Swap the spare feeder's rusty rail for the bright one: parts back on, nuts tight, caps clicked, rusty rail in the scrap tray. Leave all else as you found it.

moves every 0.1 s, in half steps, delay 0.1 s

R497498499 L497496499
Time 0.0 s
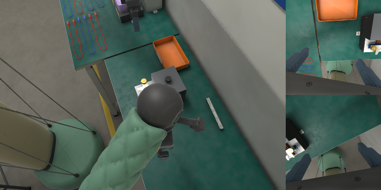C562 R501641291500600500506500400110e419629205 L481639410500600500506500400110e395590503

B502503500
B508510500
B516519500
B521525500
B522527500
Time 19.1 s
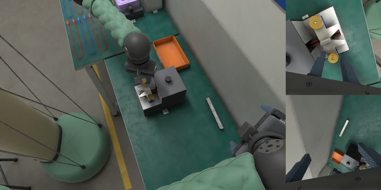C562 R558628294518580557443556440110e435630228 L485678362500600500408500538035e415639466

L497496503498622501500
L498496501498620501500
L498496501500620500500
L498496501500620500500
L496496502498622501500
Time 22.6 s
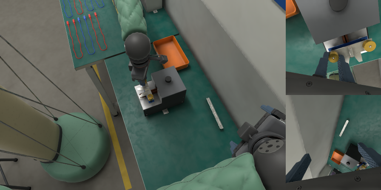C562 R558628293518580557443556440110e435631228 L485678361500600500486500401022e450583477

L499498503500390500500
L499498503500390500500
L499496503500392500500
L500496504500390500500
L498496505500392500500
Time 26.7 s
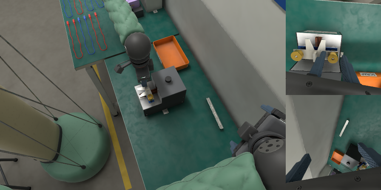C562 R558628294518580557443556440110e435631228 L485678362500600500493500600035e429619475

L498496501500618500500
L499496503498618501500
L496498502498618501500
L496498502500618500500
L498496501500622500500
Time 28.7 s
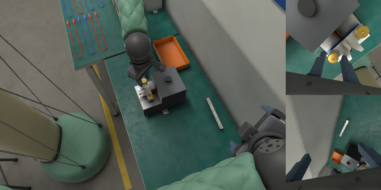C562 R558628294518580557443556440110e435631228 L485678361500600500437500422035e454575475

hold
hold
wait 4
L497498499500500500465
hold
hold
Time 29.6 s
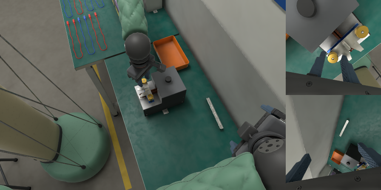C562 R558628294518580557443556440110e435631228 L485678361500600500437500422035e455574474

L497496503
hold
hold
L496496500500494500500
L496496500500470500500
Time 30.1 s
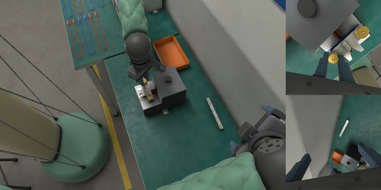C562 R558628294518580557443556440110e435631228 L485678361500600500438500422022e455574474

L496496500500440500500
L496496500500414500500
L496496500500398500500
L496496500500390500500
L496496500500392500500
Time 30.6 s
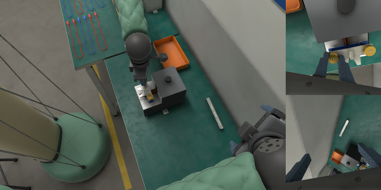C562 R558628294518580557443556440110e435631228 L485678361500600500499500400022e452580476

L496496500500392500500
L495496498500390500500
L495496498500388500500
L495496498499388498500
L495496498499390498500
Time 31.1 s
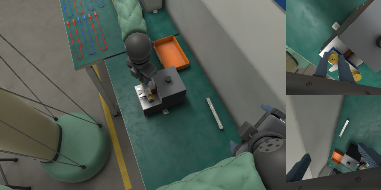C562 R558628294518580557443556440110e435631228 L485678362500600501581500442022e446591478

L495496498499388498500
L497496497497388499500e480544493
L497496497497390499500
L497496497497390499500
L497496497499390498500
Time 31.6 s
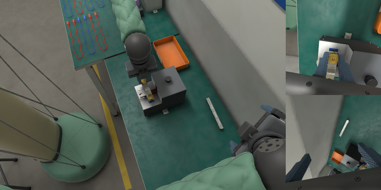C562 R558628294518580557443556440110e435631228 L485678362500600501594500535022e440602478

L497496499499390498500
L497496499499388498500
L497496499499388498500
L497496499499390498500
L497496499499390498500
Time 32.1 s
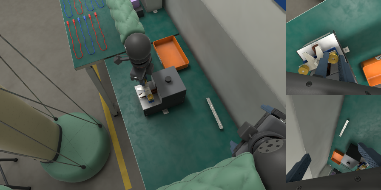C562 R558628294518580557443556440110e435631228 L485678361500600501524499597022e433614476

L497496499500390500500e474546479
L497496499500388500500
L497496499500388500500
L498496501500388500500
L498496501500394500500
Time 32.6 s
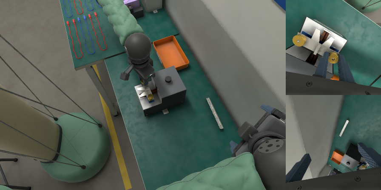C562 R558628294518580557443556440110e435630228 L485678361499600500433499574022e424626472

L498496501500406500500
L496496502500424500500
L496496502500456500500
hold
hold
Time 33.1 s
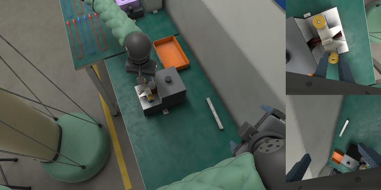C562 R558628294518580557443556440110e435630228 L485678361499600500402499521022e417636467

L496496502500500500513
hold
hold
hold
hold
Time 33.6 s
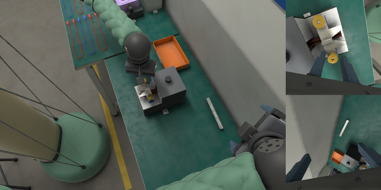C562 R558628294518580557443556440110e435630228 L484677361499600500402499520035e417637467

L499498503499520498500
L499498503499550498500
L499496503500582500500
L498496501500604500500
L498496501500618500500
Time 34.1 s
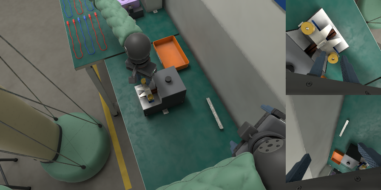C562 R558628294518580557443556440110e435630228 L485677361500600500418500558035e420632470

L496496502500624500500
L496496502498620501500
L498496501498620501500
L499498503500622500500
L499498503500622500500
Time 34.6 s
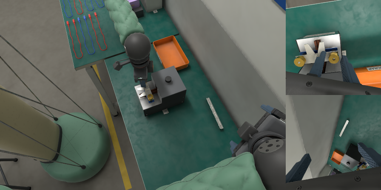C562 R558628294518580557443556440110e435630228 L485678361500600500514500599035e430617475

L496496502500620500500
L498496501498622501500
L498496501498620501500
L498496501500622500500
L496496502500622500500e537448495
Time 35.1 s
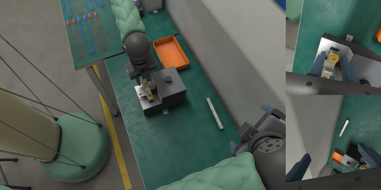C562 R558628294518580557443556440110e435630228 L485678361500600500594500534035e439604478

L498496501500622500500
L499496503500620500500
L498496501500622500500
L496498502501620502500
L496498502501624502500
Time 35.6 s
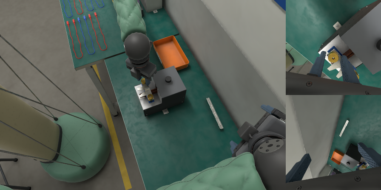C562 R558628294518580557443556440110e435631228 L485677361501600500574500432035e446591478

L498498501500622500500
L499496503498620501500
L499496503500612500500
L497496503500594500500
L496498502500564500500
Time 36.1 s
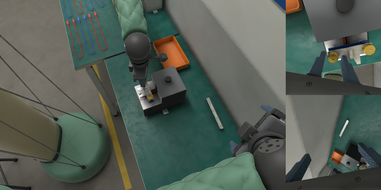C562 R558628294518580557443556440110e435631228 L485678361500600500479500402035e452580476

L496498502500530500500
hold
L498496501
L498496501500498500465
hold
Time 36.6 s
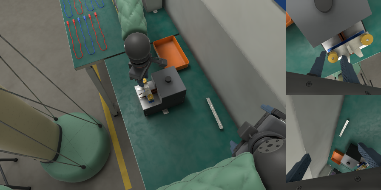C562 R558628294518580557443556440110e435631228 L485677361500600500459500409035e453577475

hold
hold
hold
L496498500500482500500e503504492
L496498500500454500500
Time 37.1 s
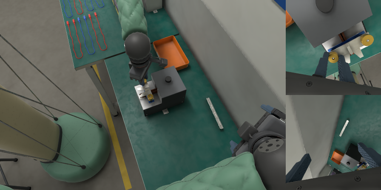C562 R558628294518580557443556440110e435631228 L485677361500600500461500408023e453577475

L496498500500426500500
L496498500500404500500
L496498500500390500500
L496498500500386500500
L496498500500386500500
